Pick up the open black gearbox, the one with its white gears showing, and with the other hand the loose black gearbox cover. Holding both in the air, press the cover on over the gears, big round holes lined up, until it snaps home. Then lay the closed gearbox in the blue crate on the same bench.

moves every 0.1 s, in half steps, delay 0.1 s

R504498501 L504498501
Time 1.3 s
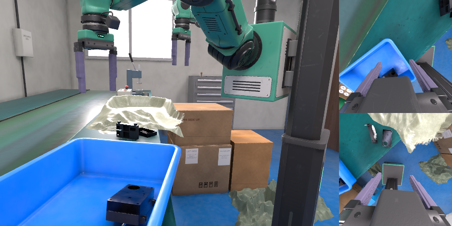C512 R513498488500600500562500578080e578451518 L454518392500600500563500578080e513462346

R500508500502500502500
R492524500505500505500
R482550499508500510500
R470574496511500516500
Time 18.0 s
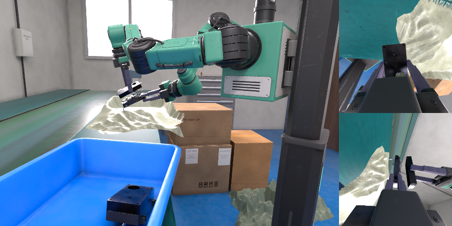C512 R472534487412528538462410479010e552455490 L457527492516597520463487592063e483493418

R506492501517492497500 L506506501
hold
hold
hold
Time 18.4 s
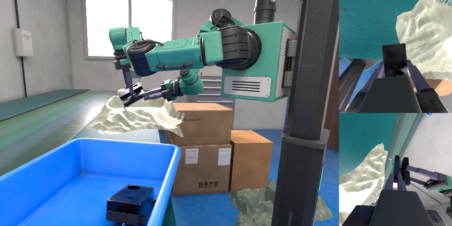C512 R472533488411527537461413471010e553454489 L457528492516597520463487592063e483494418

L504502501496500501500
L506508503491500502500
L507510503
L509508504498502502500
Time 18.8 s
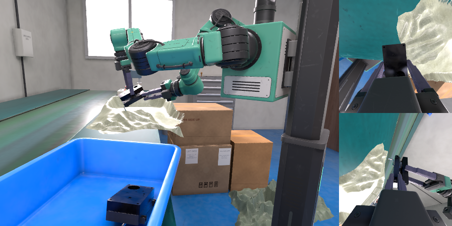C512 R472533488411527537461413471010e553454489 L458530493516597516463490592063e484494421

L508508501
L506506501
L504504501
L504504499
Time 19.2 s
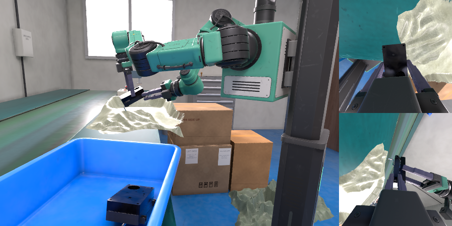C512 R472533488411527537461413471010e553454489 L458532493515597516464491593063e484495421

L506502499
L506502499
L506502499
L508502501
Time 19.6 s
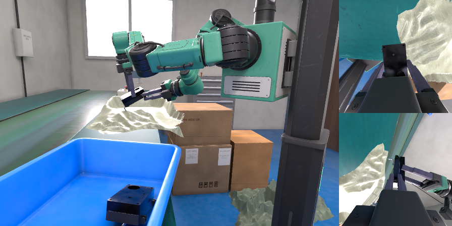C512 R472533488411528537461413472010e553454489 L459532493516597516464490593063e484495420

L506502503
L504504503
L504504503
L506504501
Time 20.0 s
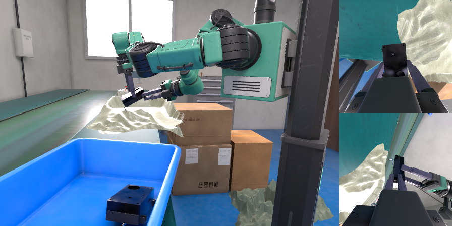C512 R472533488412528538460413472010e553454489 L459533494516597516464491593063e484495421

L504500499
L503496496
L502494498
L500492498
